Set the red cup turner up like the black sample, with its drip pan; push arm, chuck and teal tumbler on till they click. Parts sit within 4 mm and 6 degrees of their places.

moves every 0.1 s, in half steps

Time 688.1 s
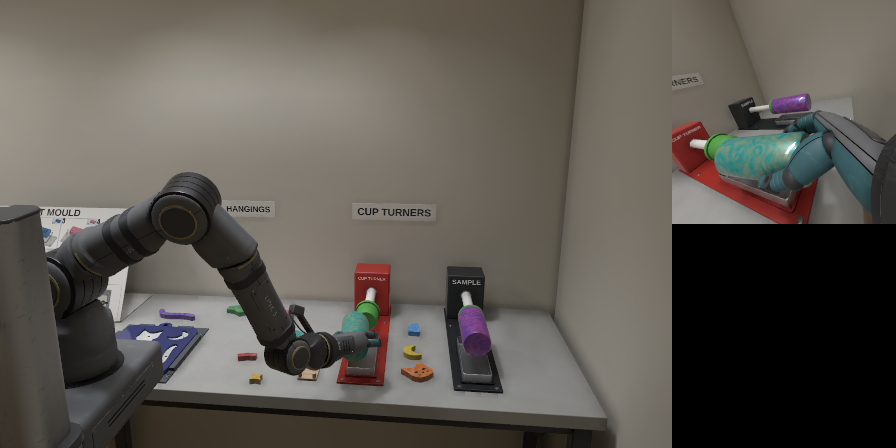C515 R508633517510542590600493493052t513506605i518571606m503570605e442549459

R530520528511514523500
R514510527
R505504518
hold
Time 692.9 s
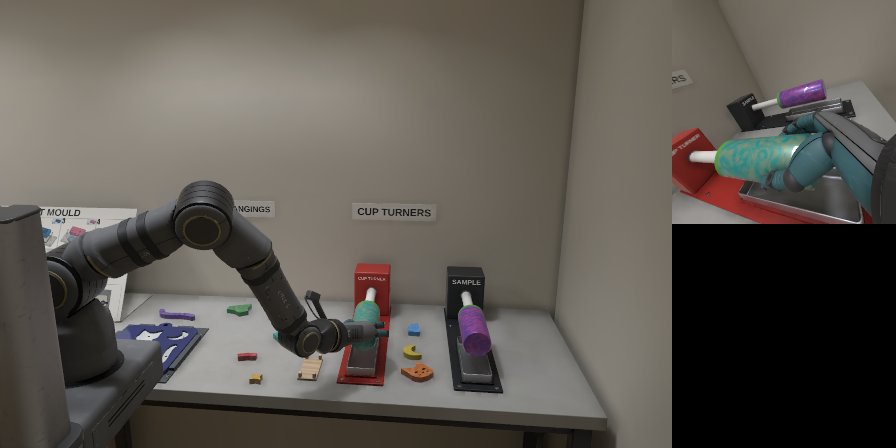C515 R513634536513538592599500486049t510507604i519568605m504570605e446554469

R500504500t501518498i499489499m500493499
R500504502t500499500i499500500m500501500
R500504504t499499500i499501500m500501500
R500504504t499499500i499502500m500502500
Rt500499499i500502500m500502500
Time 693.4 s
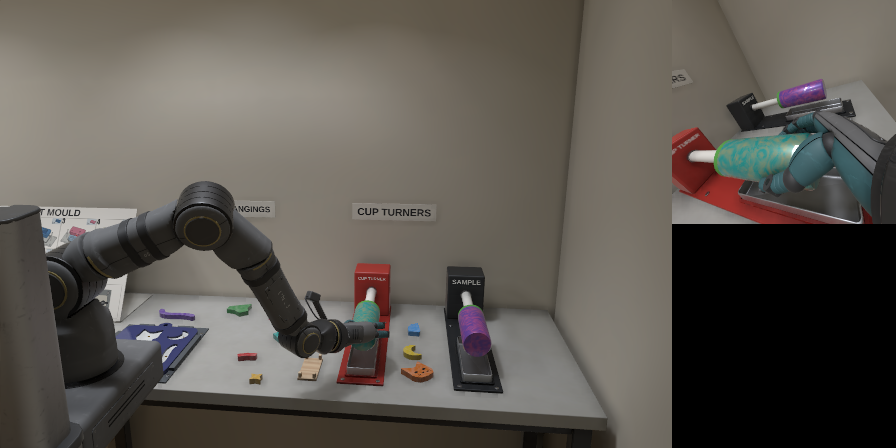C515 R513634536513538592599500486054t511504604i520570605m504571605e446555469

Rt500497499i500505500m500506500
Rt501492499i499511500m500511500
Rt502490500i498516500m500515500
Rt502490500i498514499m500513500
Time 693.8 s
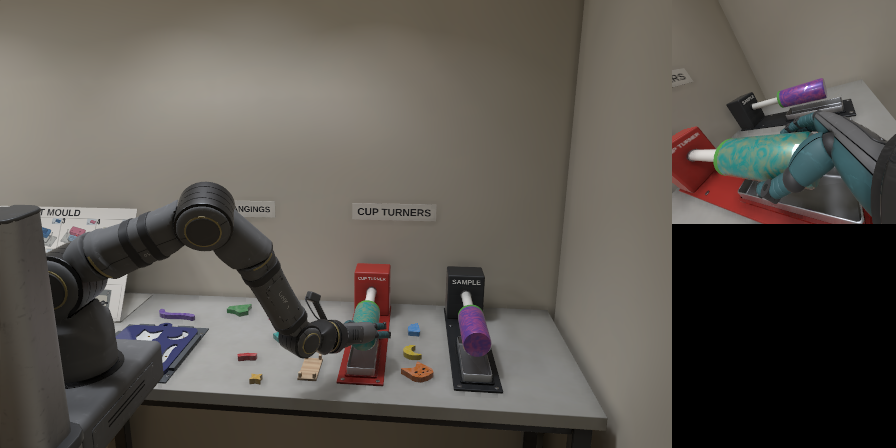C515 R513635536513538592599500486072t511497603i519581605m504582605e446555469

Rt501495501
R500490496
R497472484t500498500
R496450470
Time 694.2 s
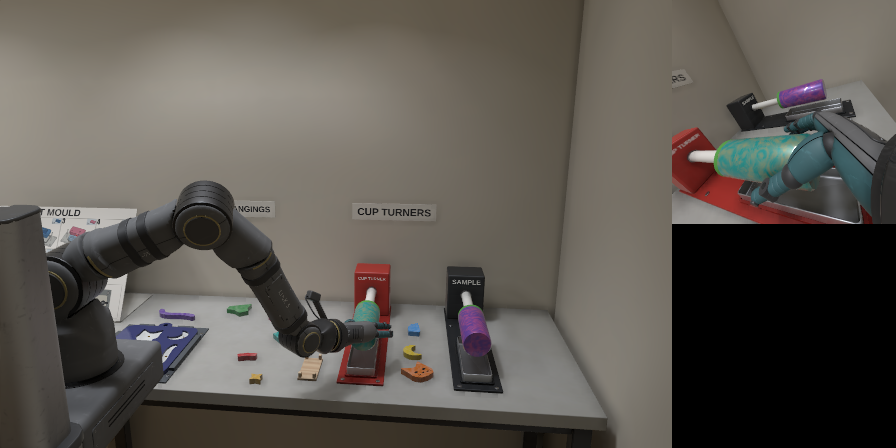C515 R513634535513538592599500486081t512491604i518589604m504590605e446554468

R493428453
R491416445
R489414443e450434463
R491424451
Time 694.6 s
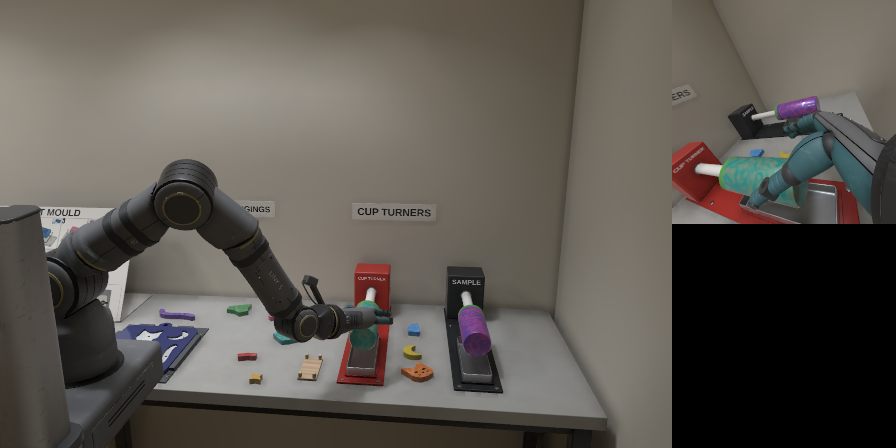C515 R512623528513538592599500486081t512490603i518589604m504590605e439544464

R494442464
R495460476
hold
hold
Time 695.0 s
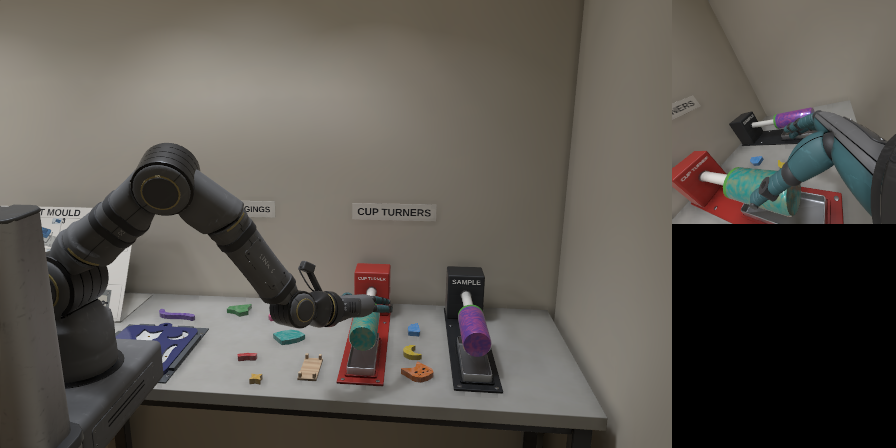C515 R511614522513538592599500486081t512490603i518589604m504590605e434538461

hold
hold
hold
hold
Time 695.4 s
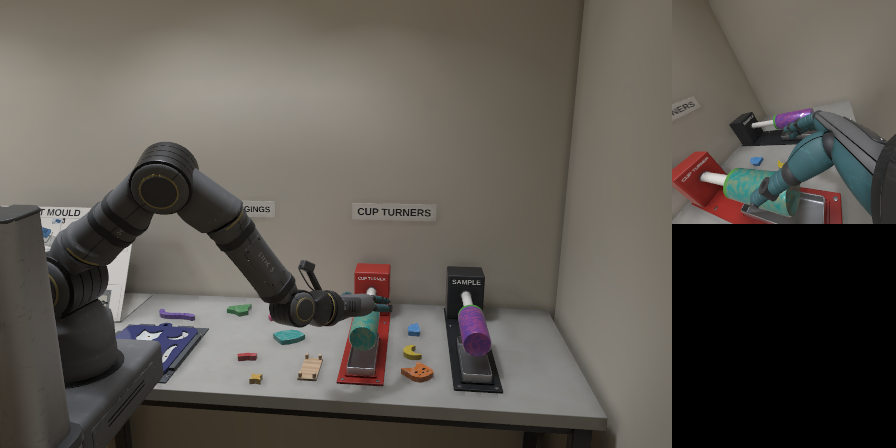C515 R511614522513538592599500486081t512490603i518589604m504590605e434538461

hold
hold
hold
hold
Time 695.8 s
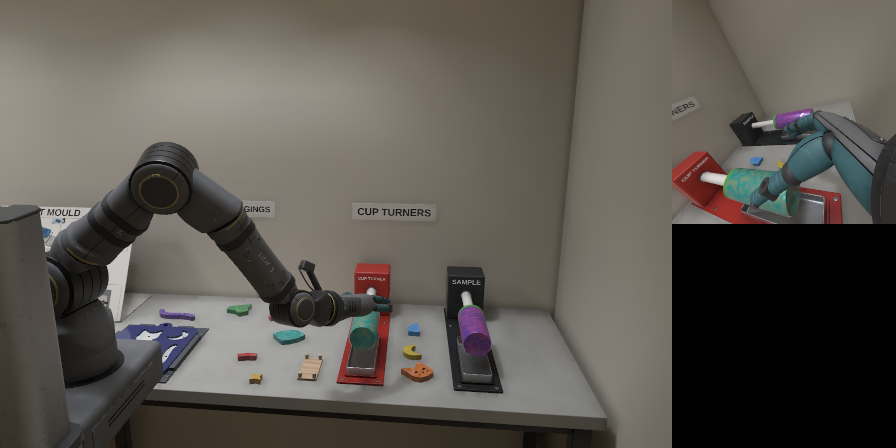C515 R511614522513538592599500486081t512490603i518589604m504590605e434538461

done
